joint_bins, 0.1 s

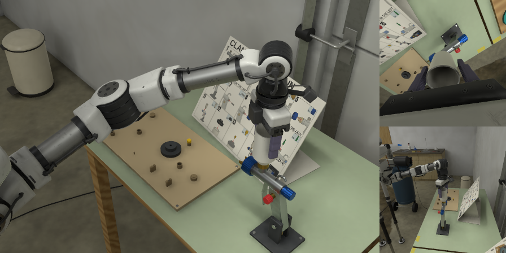R joints 10 104 75 53 -92 -110 153, 745 -391 275, 0 -1 -100, -63 -77 0, 70. Torso joints 627. Base. Camera -37 -702 1030, 63 42 -65, 55 -83 -1

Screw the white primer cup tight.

126 130 132 130 123 131 95 164 128 128 128 128
